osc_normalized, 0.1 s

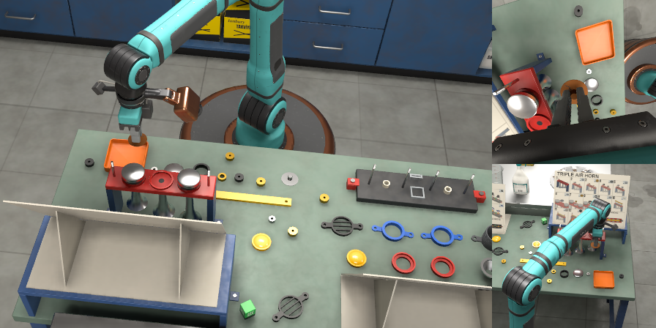R 548 -354 202, 0 1 -100, -100 9 0, 11. Camera 1609 -147 1374, -64 4 -77, 0 100 5

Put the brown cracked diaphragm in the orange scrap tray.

[-0.096, -0.061, -0.092, -0.002, -0.004, 0.001, 0.88]
